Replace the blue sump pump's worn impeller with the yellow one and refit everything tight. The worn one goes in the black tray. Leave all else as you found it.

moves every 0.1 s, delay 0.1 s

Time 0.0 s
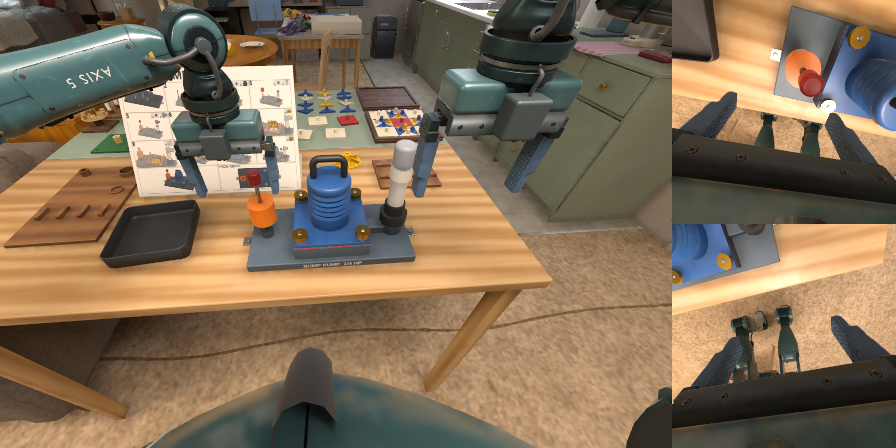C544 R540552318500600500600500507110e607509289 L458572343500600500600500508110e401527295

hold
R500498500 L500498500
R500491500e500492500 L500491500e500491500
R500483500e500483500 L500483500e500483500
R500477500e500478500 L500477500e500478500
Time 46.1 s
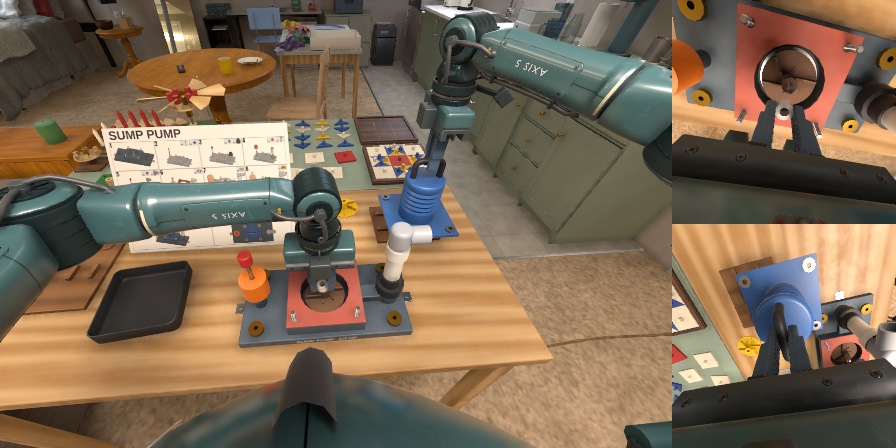C544 R548577370500600500507500400013e589530308 L492613320500600500600500507021e419552303

L497520476
L498518487
L499513495
L500507498
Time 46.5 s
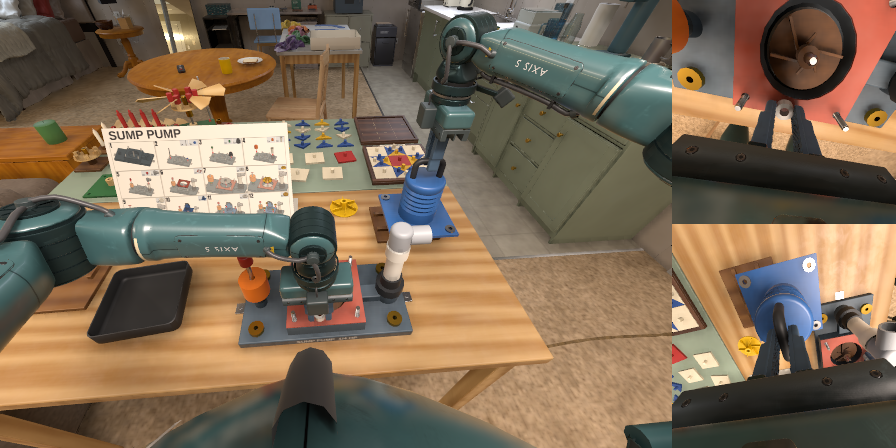C544 R548577370500600500507500400013e589530308 L491621311500600500600500507021e417557301

hold
hold
hold
L500500500500500500515
hold
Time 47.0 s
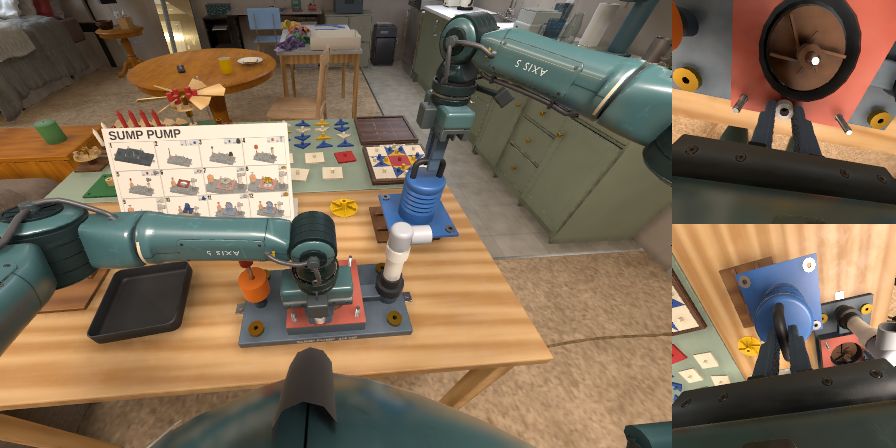C544 R548577370500600500507500400013e589530308 L491622311500600500600500507021e417558301

hold
hold
L499496499
L499491499
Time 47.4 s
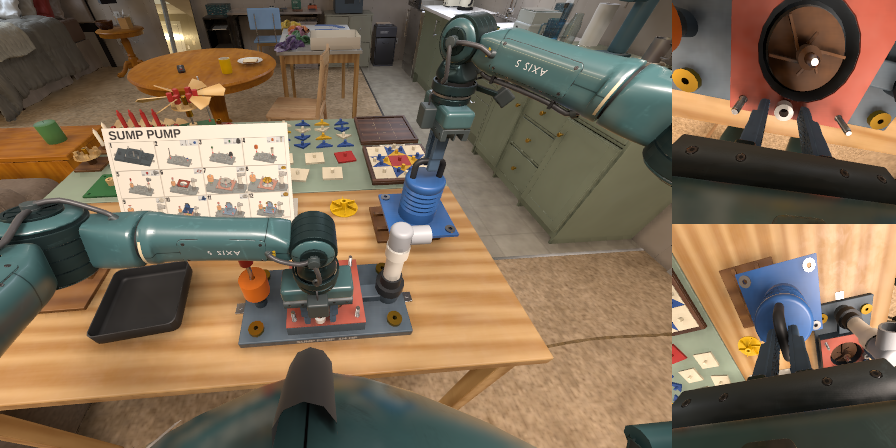C544 R548577370500600500507500400013e589530308 L491622312500600500600500507036e417558301

L500487503
L501487509
L502489517
L502491524
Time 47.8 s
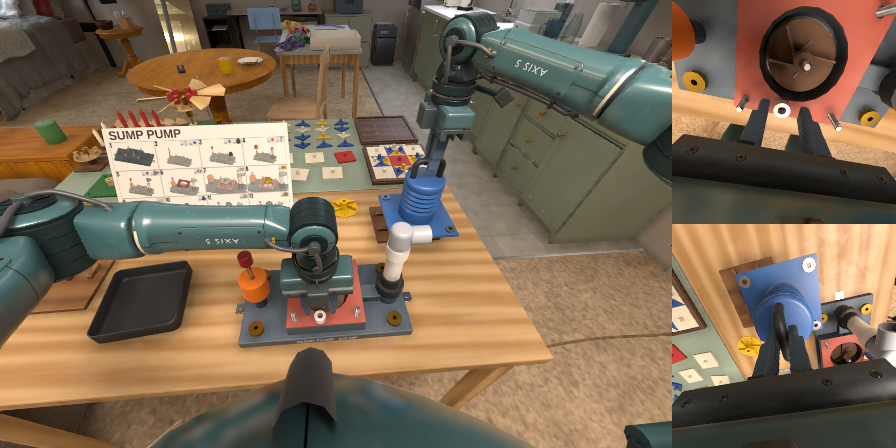C544 R548577370500600500507500400013e589530308 L491617315500600500600500507036e417556302

L502493527
L503494526
L502495519
L501497508
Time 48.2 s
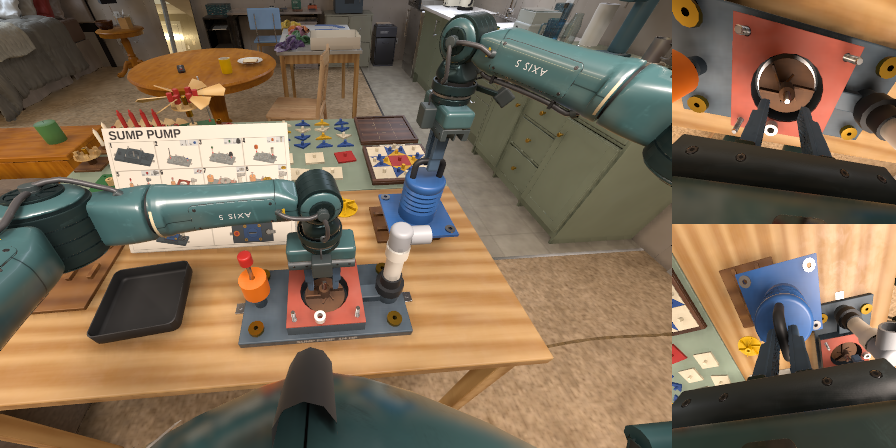C544 R548577370500600500507500400013e589530308 L492615326500600499600500507036e421553303

L500499501
hold
hold
L499512499
L499523499
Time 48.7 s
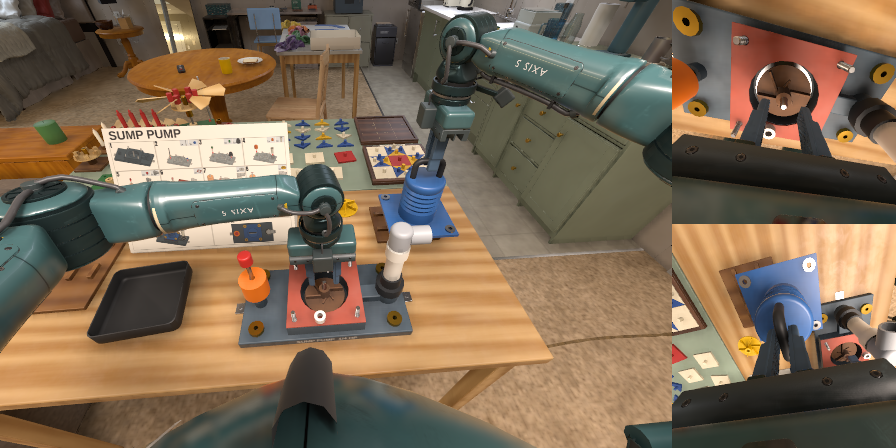C544 R548577370500600500507500400013e589530308 L493615327500600500600500507036e422553303

L500522499
L500515499
L500507499
L499502499
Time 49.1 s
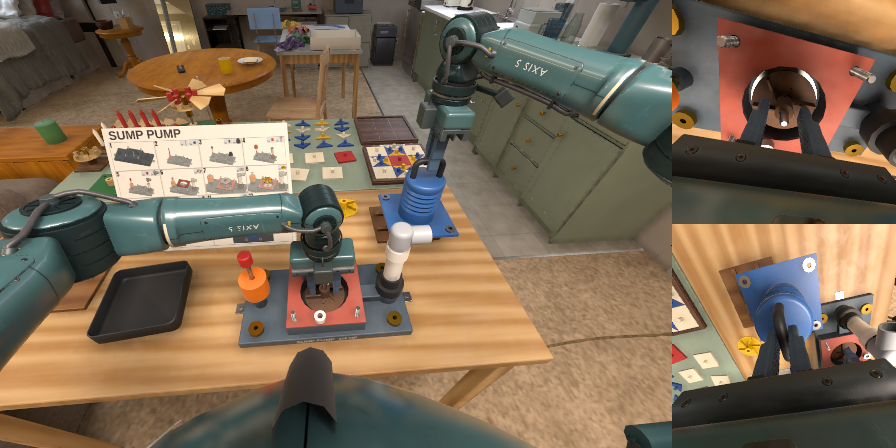C544 R548577370500600500507500400013e589530308 L492624327500600500600500507036e422557303

hold
hold
L500499499501500500476
hold
hold
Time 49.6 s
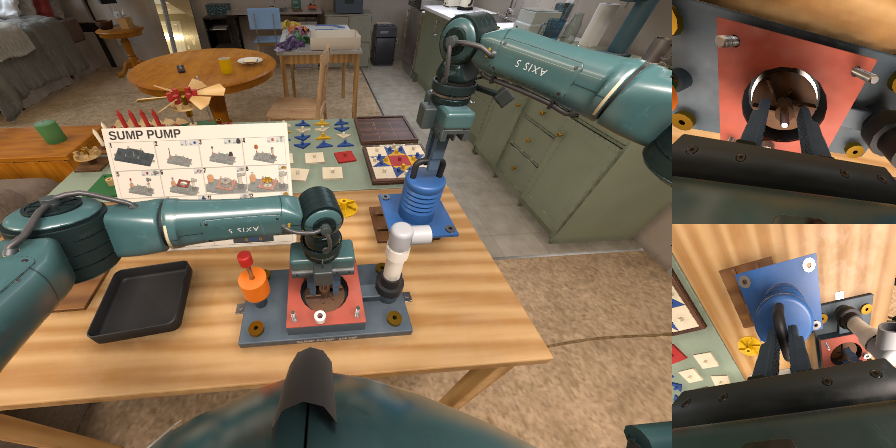C544 R548577370500600500507500400013e589530308 L492624327500600500600500507030e422557303

hold
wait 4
L500498499
L500493499500499500500
L500487499500497499500
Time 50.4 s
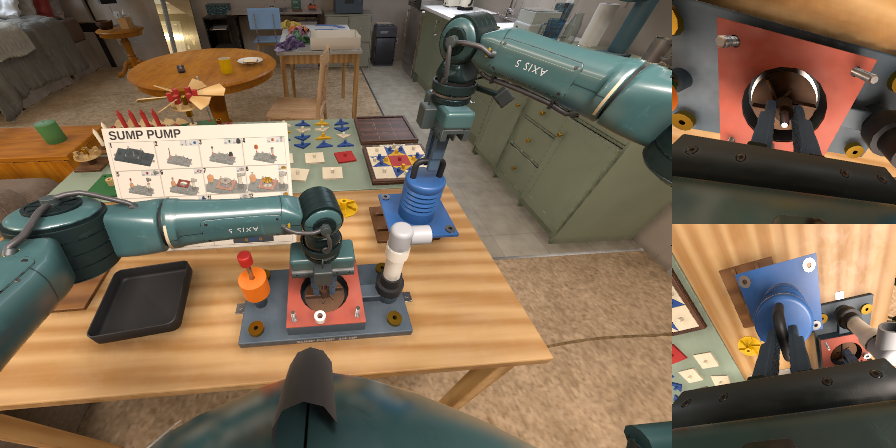C544 R548577370500600500507500400013e589530308 L492624327500600500600500507021e422557303

L499480499500496500500
L499475499500496500500
L500473499500496500500
L499473500500496500500
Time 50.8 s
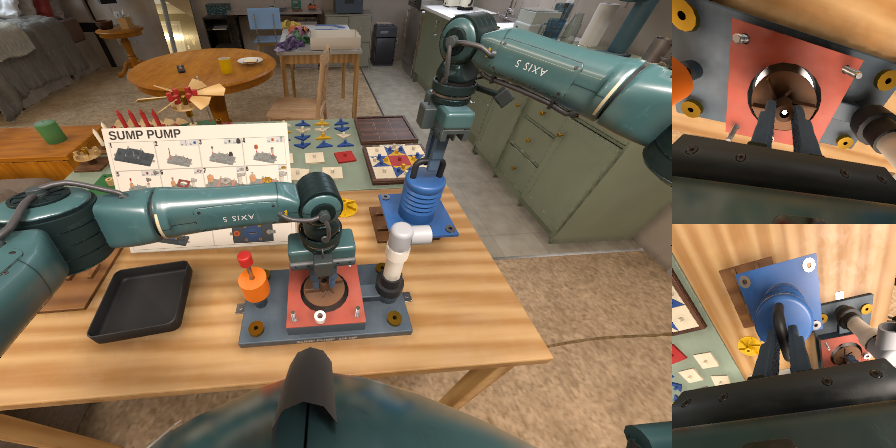C544 R548577370500600500507500400013e589530308 L492616327500600500599500512021e421554303

L494474503500497500500
L486475508500498500500
L474478515
L464482522
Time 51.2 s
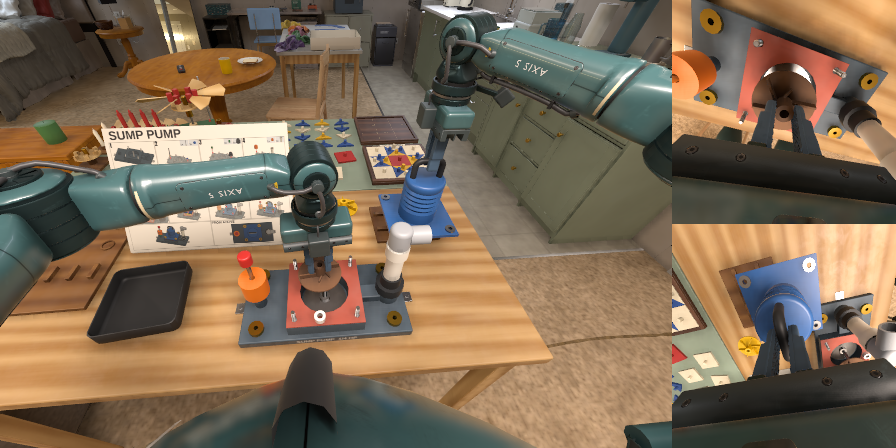C544 R548577370499600500507500400013e589530308 L489605329500600500599500517021e419548303

L457488525
L453493525
L450496522501499500500
L447499516501498500500
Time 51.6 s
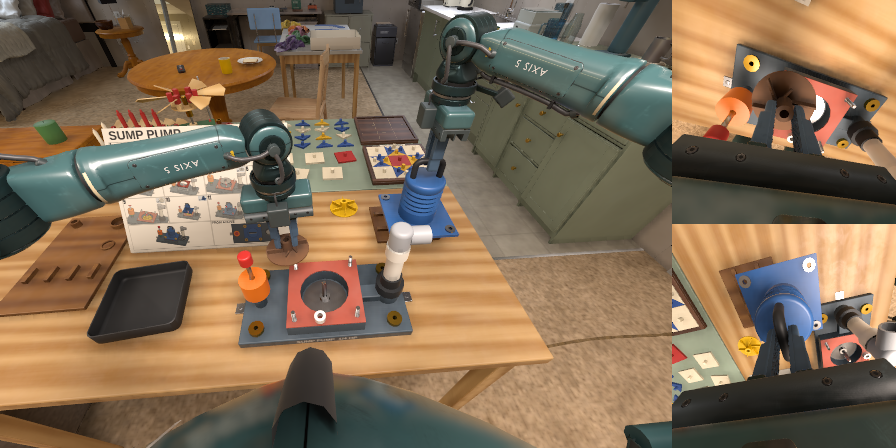C544 R548577370500600500507500400013e589530308 L472599340500600500599500517021e408545300

L446503507
L446508499500498500500
L446511493500497501500
L447512490500496501500
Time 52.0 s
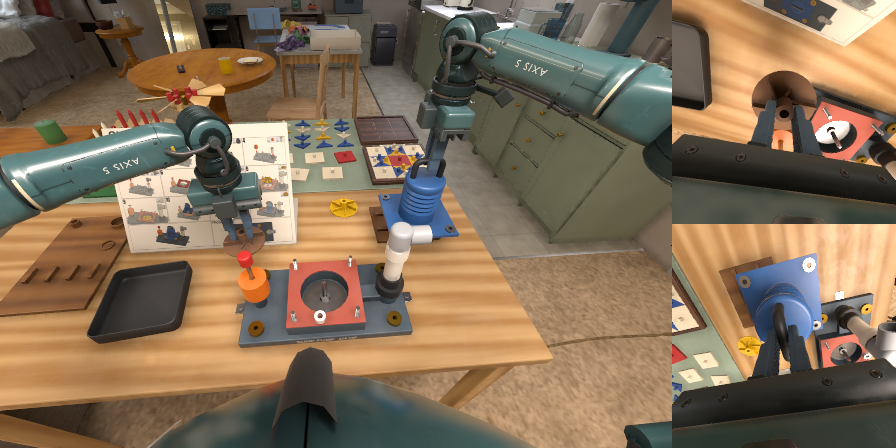C544 R548577370500600500507500400013e589530308 L449601344501600500598499520021e394545291

L448513487500496500500
L448514486500496500500
L448514485500496500500
L449514484500496500500
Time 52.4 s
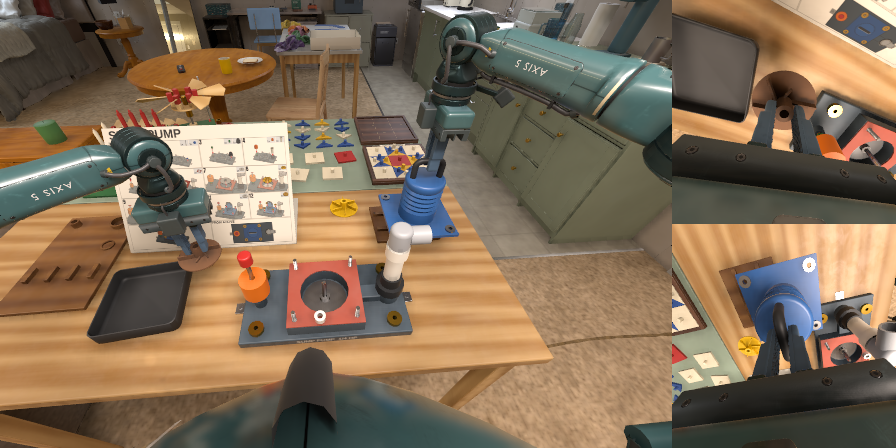C544 R548577370500600500507500400013e589530308 L426607339500600500597500525021e381546278

L450515483501497500500
L452517483501497501500
L459520485
L469521488500498500500
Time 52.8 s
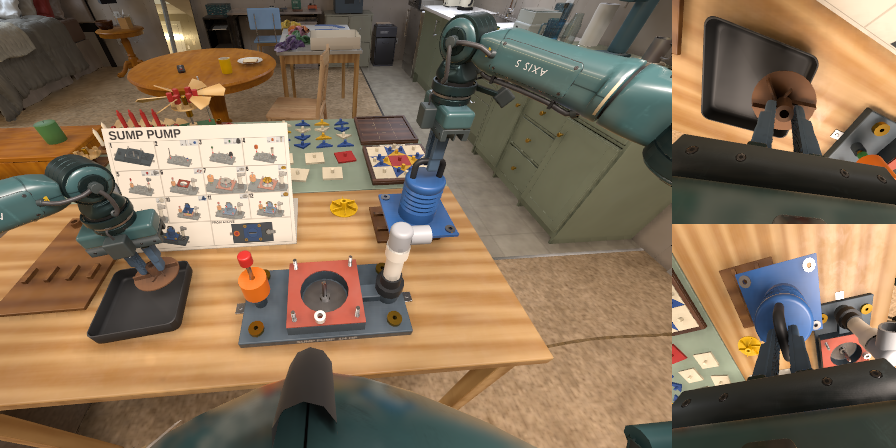C544 R548577370500600500507500400013e589530308 L404614332500600501595500530021e372547264

L483514493
hold
hold
L500499499
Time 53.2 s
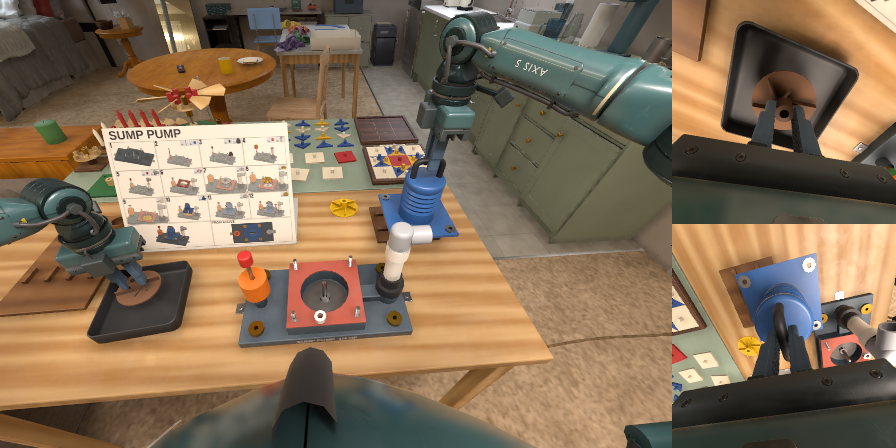C544 R548577370500600500507500400013e590530308 L395620329500600501595500532021e370548259

L500501499
L500508499
L500516499
L500520500
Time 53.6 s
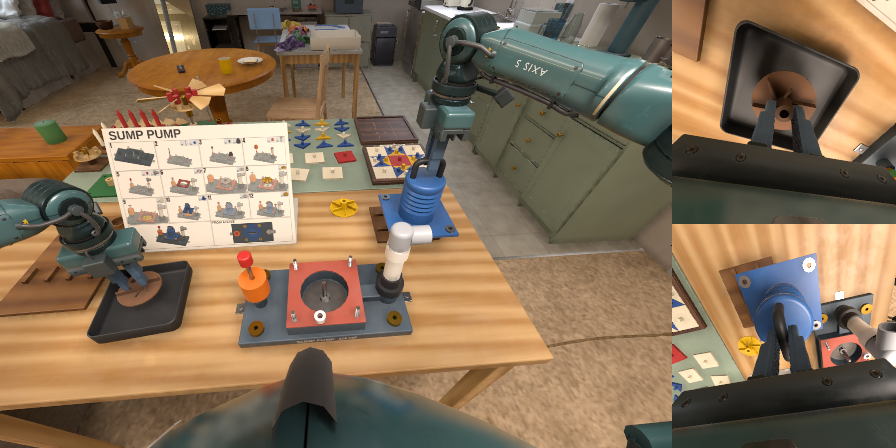C544 R548577370500600500507500400013e589530308 L395622329500600500595500532021e371550260

L500519499
L500515499
L499510499
L500505500
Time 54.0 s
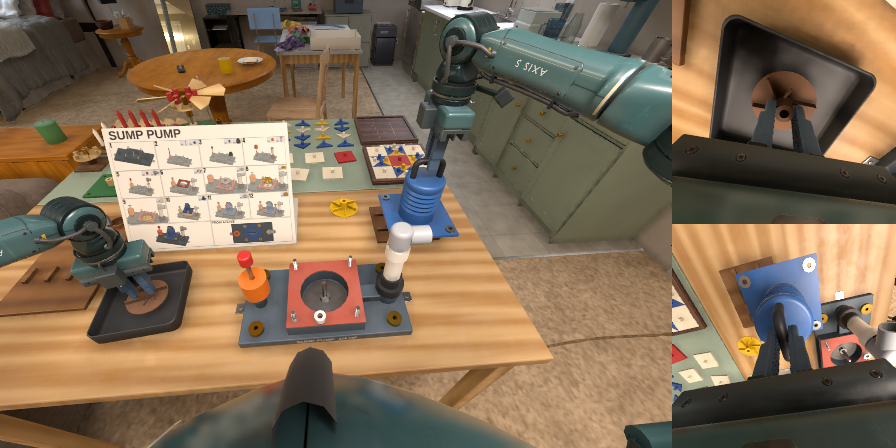C544 R548577370500600500507500400013e589530308 L395630329500600500595500532021e371552261

L500501499
hold
hold
L500499499500500500515
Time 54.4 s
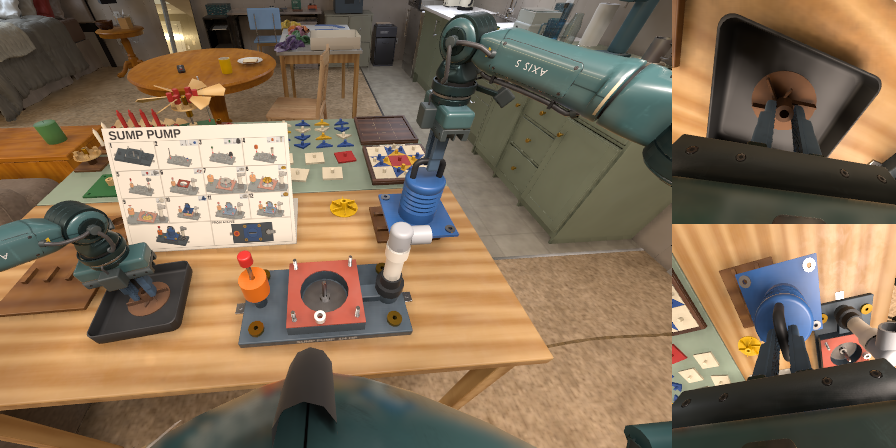C544 R548577370500600500507500400013e589530308 L395631329500600501595500532021e372552261

hold
hold
hold
L500499499501501499500
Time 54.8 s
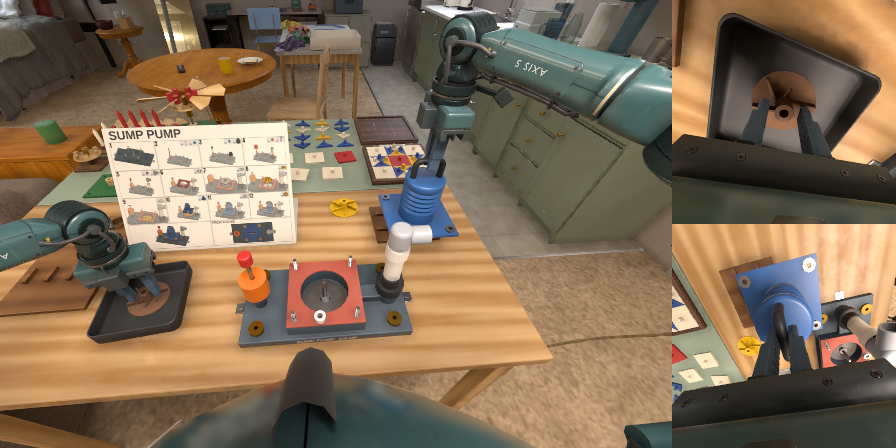C544 R548577370500600500507500400013e589530308 L395631329500600500595500532036e372552261

L500493499504504499500
L500486500507507499500
L505480503506506499500e496490495
L513477507
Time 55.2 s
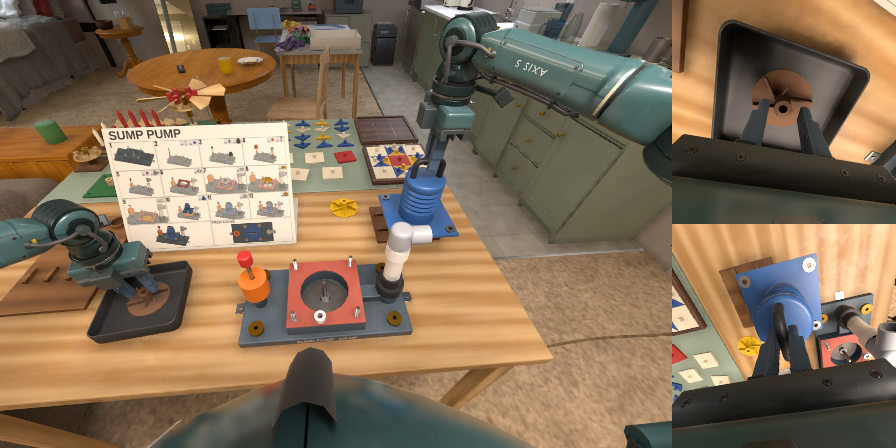C544 R548577370500600500507500400013e589530308 L396627329501600507597497525036e370551258

L526476514
L537477520
L544483524501501500500
L546488526503503499500
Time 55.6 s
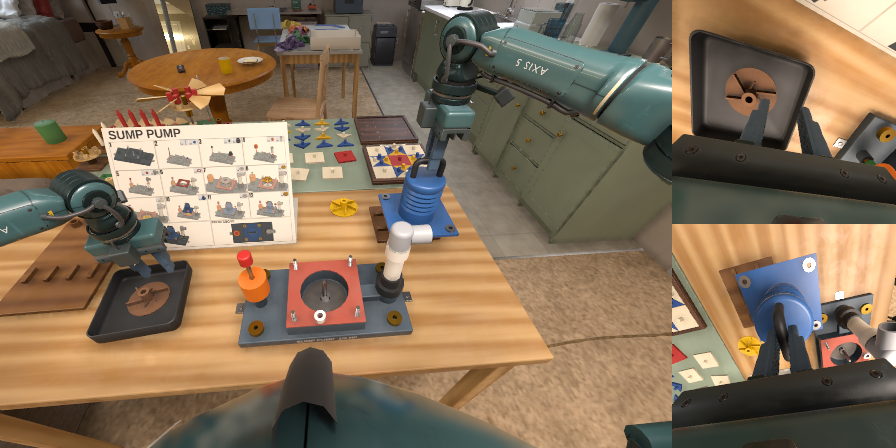C544 R548577370499600500507500400013e589530308 L408617336502600508597496524036e372548264

L547492526504504499500
L548493526504504499500
L549493526504504500500
L549494526505505500500
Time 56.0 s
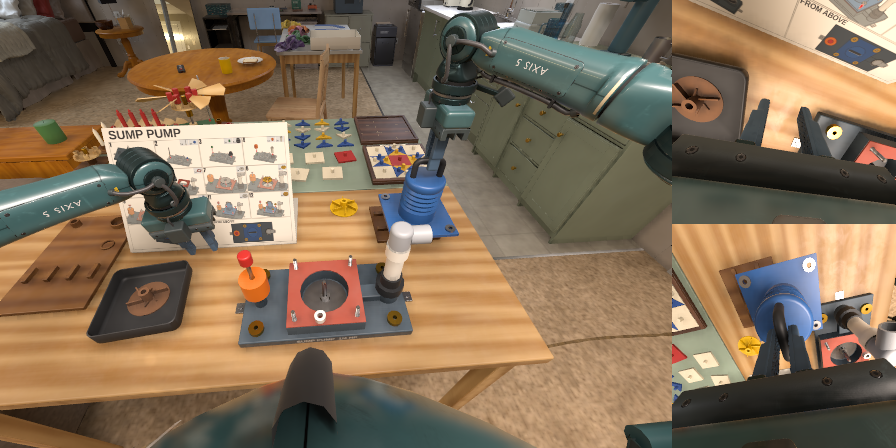C544 R548577370500600500507500400013e589530308 L429614348503599513598494518036e382550279

L549495525505505499500
L549495525505505499500
L550496524507506500500
L551498523509508500500
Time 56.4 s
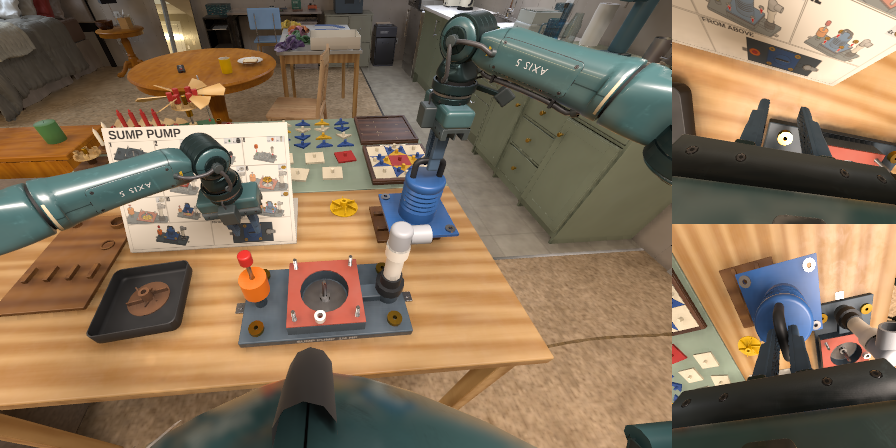C544 R548577370500600500507500400013e589530308 L451612360505598519599493510036e397551292

L551500522511510500500
L551502522513512501500
L551505521514513501500
L551507522514512501500
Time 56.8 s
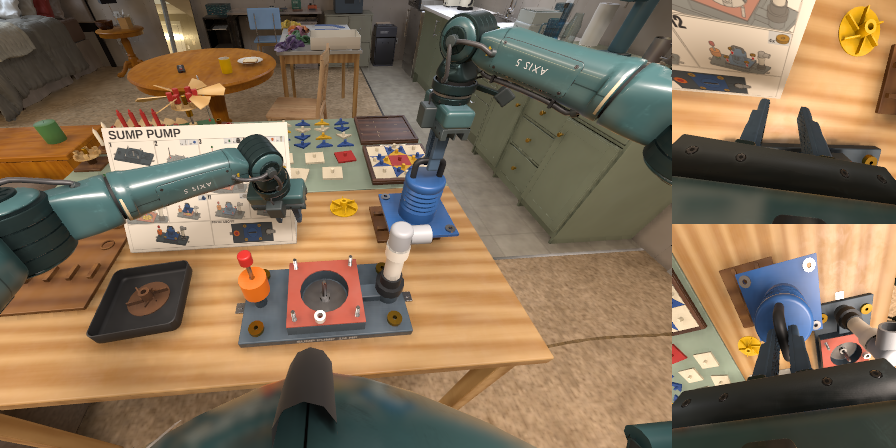C544 R548577370500600500507500400013e589530308 L474612370508594534600494493036e412552300

L549510525512510502500
L545514526510508502500
L536520522507506501500
L526522516
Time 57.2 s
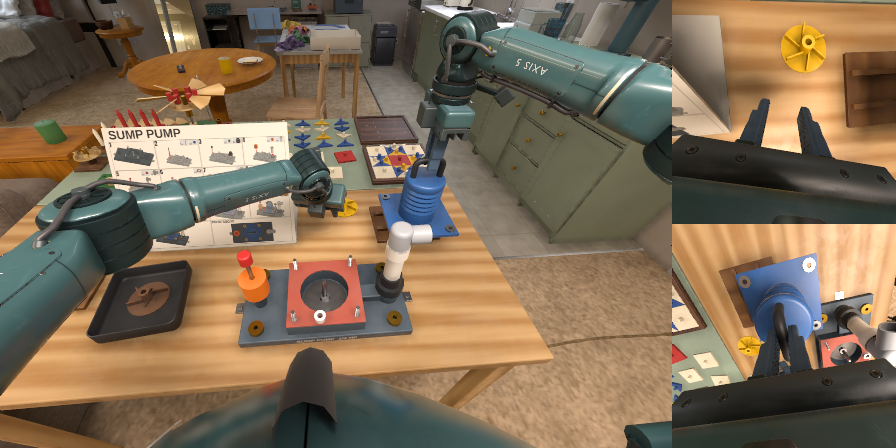C544 R548577370499600500507500400013e589530308 L494618381511587547598499478036e431556305

L513515508502501500500
L503505502
hold
hold
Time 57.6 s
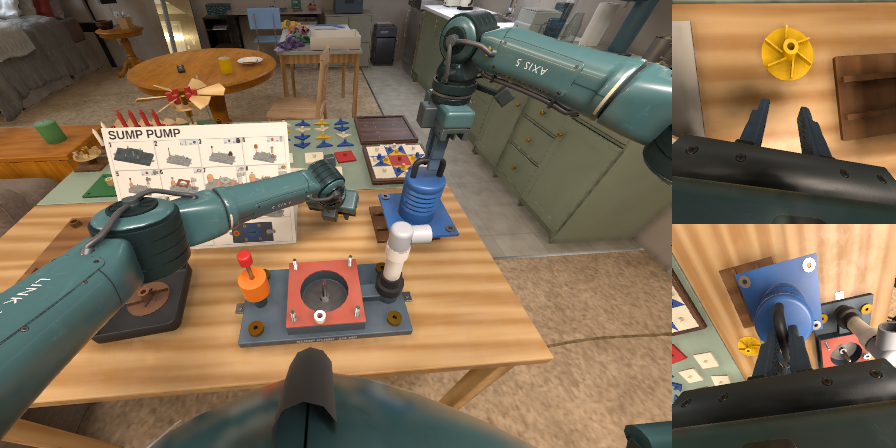C544 R548577370500600500507500400013e589530308 L500623385512586549597500477036e442559304

B501500500
B509497500
B523492500
L500501501 B536487500
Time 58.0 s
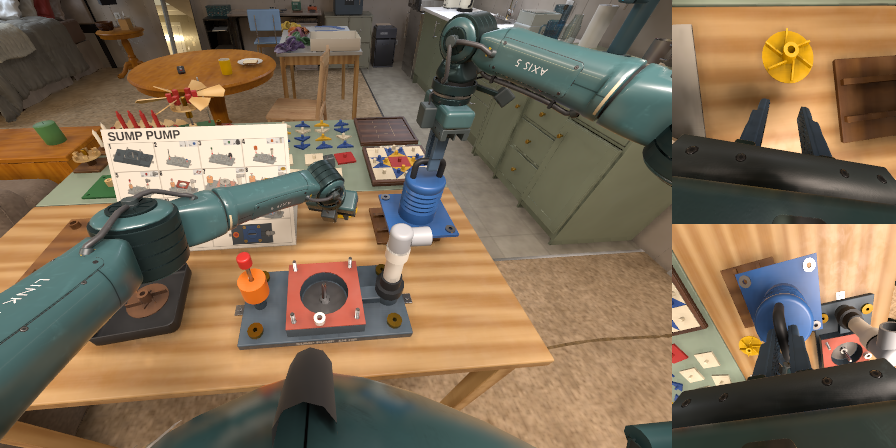C544 R548576370500600500507500400013e589530308 L500623385512586550597500477036e442559304

B543484500
B541485500
B531489500
B515495500
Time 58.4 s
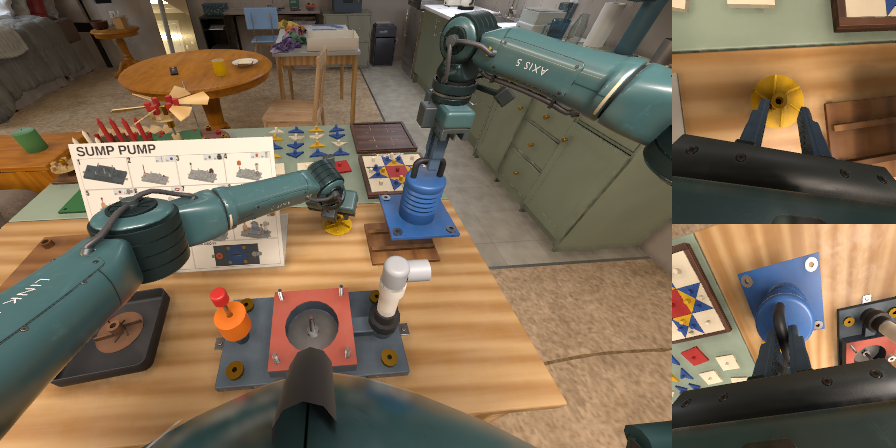C545 R548577370500600500507500400013e589530305 L499624384512586549597500477036e441559302

hold
R499491495500500500500
hold
hold
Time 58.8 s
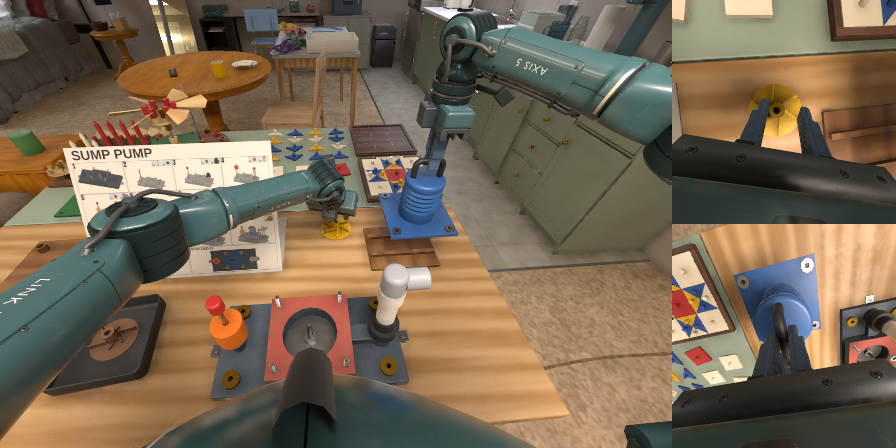C544 R548576370500600499507500400013e590530308 L500623385512586549597500477036e442559305

hold
R499494499
hold
hold
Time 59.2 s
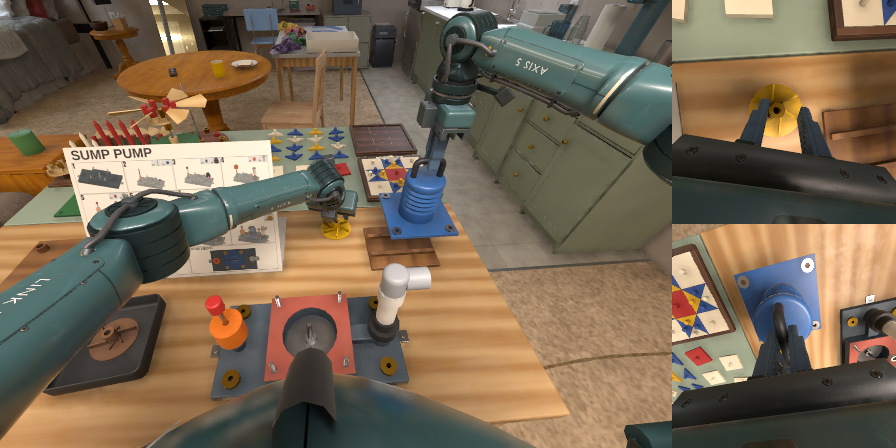C544 R548577370500600500507500400013e589530308 L500623385512586549597500477036e442559305

hold
L497504500
L495508502
L496509501
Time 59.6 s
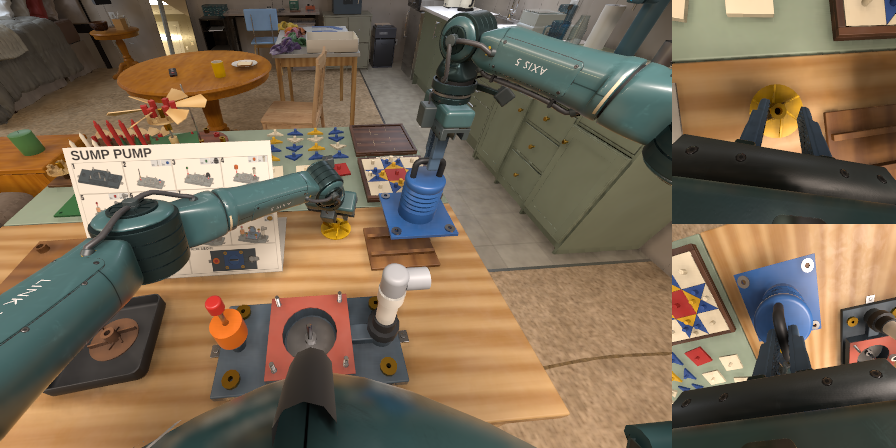C544 R548577370500600500507500400013e589530308 L499625385512586549597500477036e442560304

L499506500
L500509499
L500512499
L500508499
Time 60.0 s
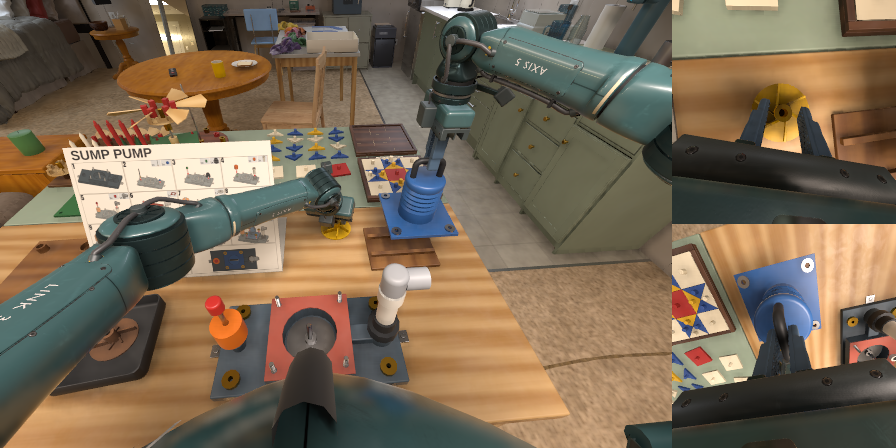C544 R548577370500600499507500400013e589530308 L498629385512586549597500477036e443562304

hold
hold
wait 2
L500499499500500500476
hold
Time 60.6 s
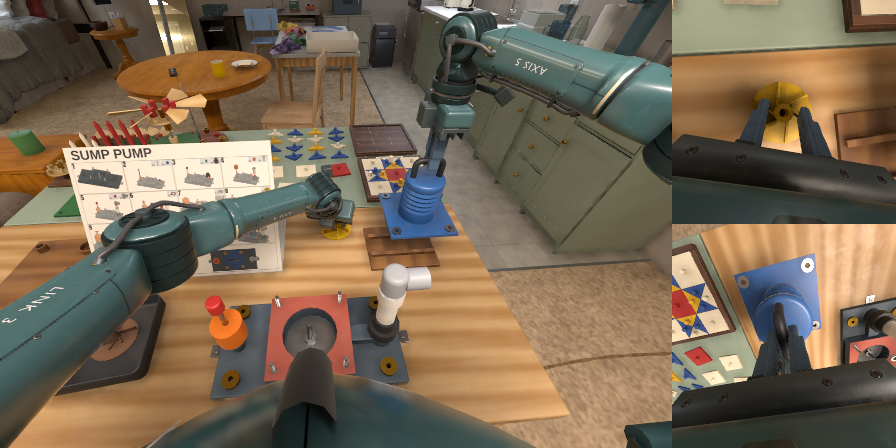C544 R548577370500600499507500400013e589530308 L498630385512586549597500477036e444563303

hold
hold
hold
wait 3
L499497499500498500500
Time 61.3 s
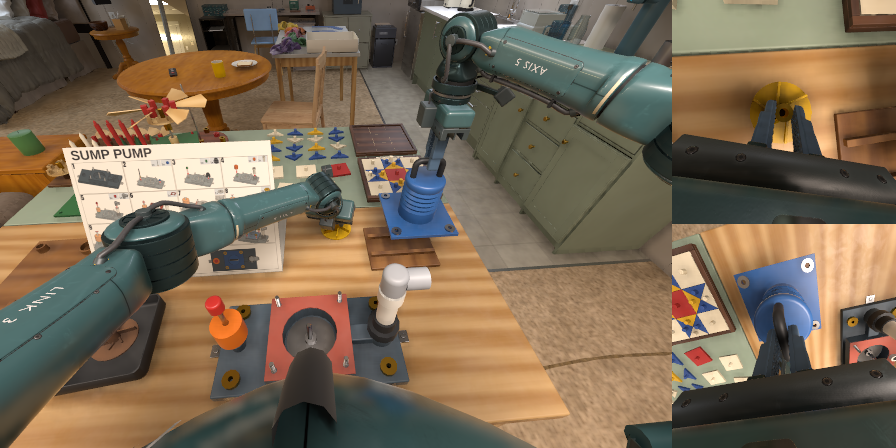C544 R548577370500600499507500400013e589530308 L498631385512586549597500477021e444563303

L499493500500495500500
L499483496500493500500
L499470487500493500500
L497464475500493500500
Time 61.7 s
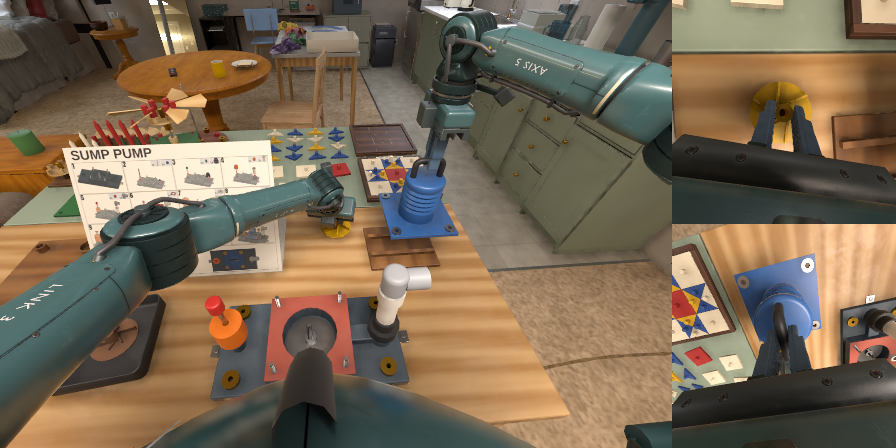C544 R548577370500600499507499400013e589530308 L498626384508586550599500484021e441559304

L495467461500493500500
L494475451500493500500
L494483446499493501500
L494488444499493501500e478498496
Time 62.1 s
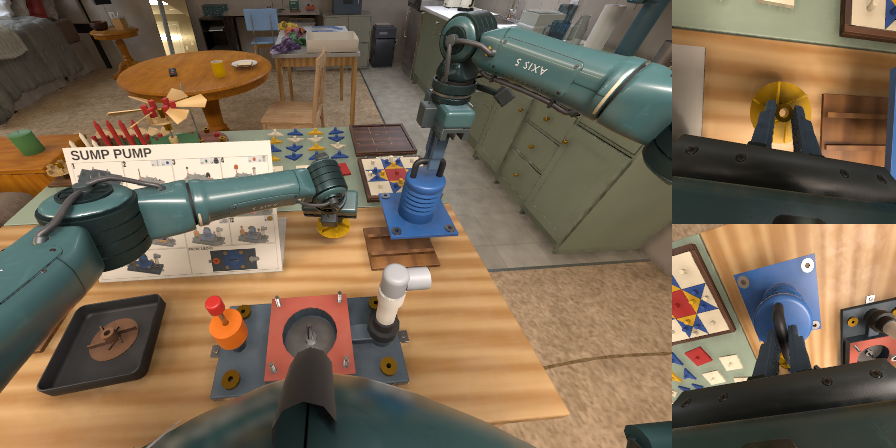C544 R548577370500600500507500400013e589530308 L497614370504586551600499493021e430554305

L494490443499494500500e482501496
L494491443499495500500e484501496
L493490443500495500500
L494491449500496500500
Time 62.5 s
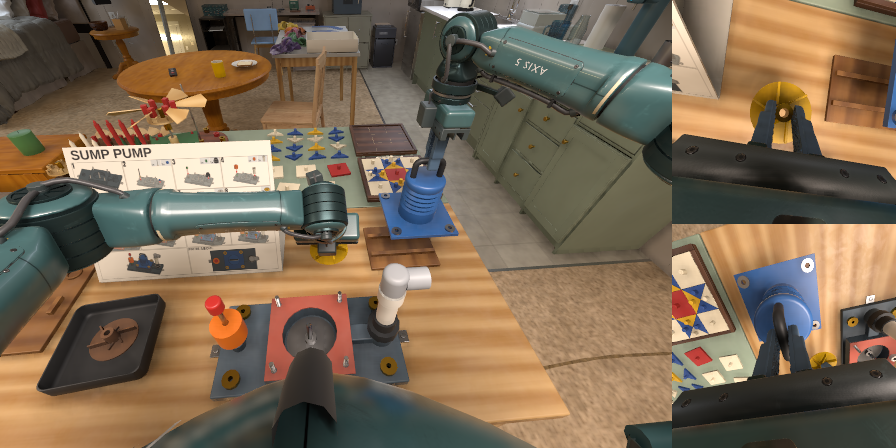C544 R548577370500600499507499400013e589530308 L494609346499586550600500502021e421553303

L496493458499497501500
L498496473
L499498487
hold
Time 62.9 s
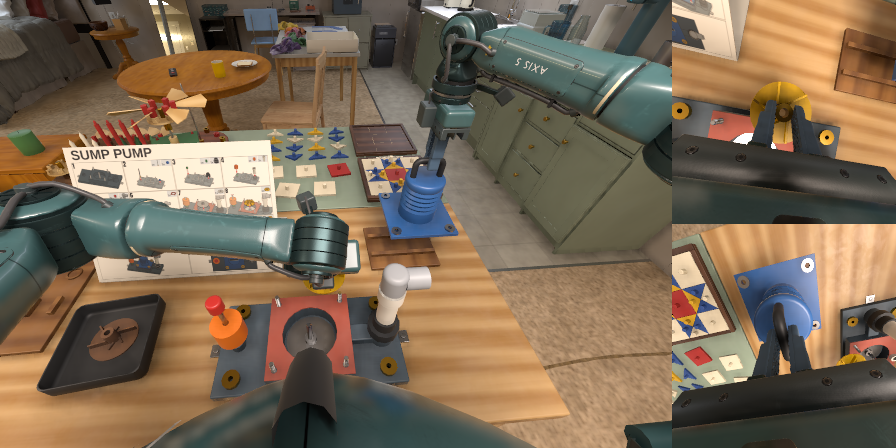C544 R548577370500600500507500400013e589530308 L492606329496586550600500507021e419553303

hold
hold
B496502500
B484506500
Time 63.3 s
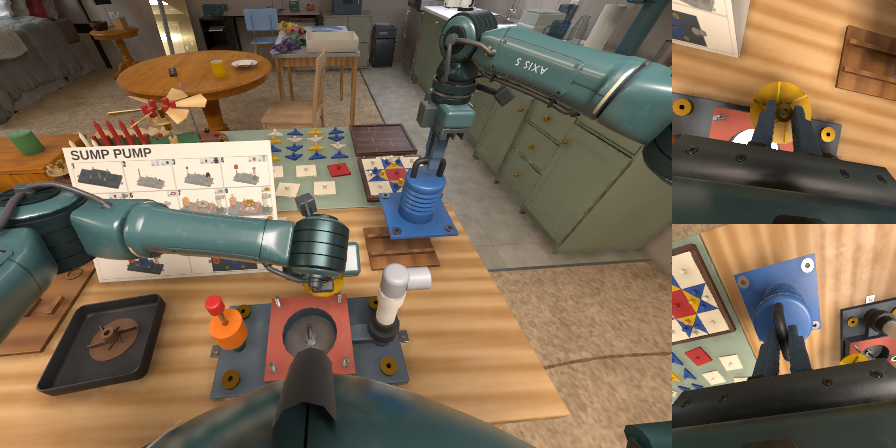C544 R548577370500600499507499400013e589530308 L492606328496587550600500507021e419553303

B469511500
B459514500
B457515500
B464513500
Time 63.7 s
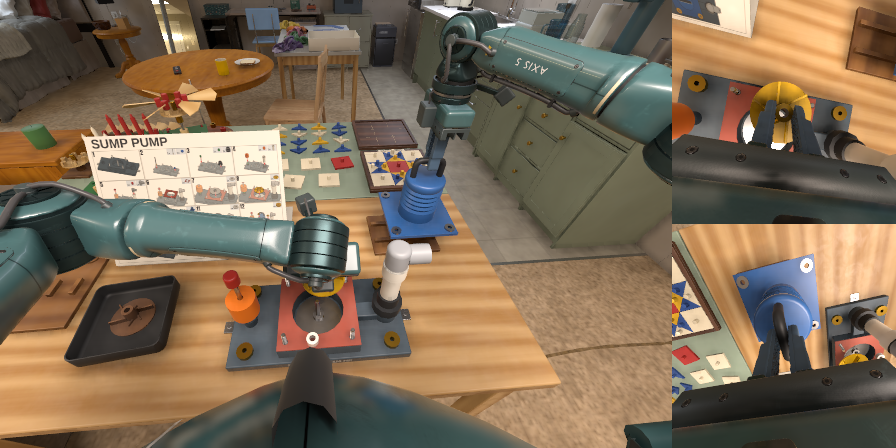C544 R548576370500600500507500400013e590530311 L492606328496587550600500507021e420553306

B477508500
hold
hold
hold
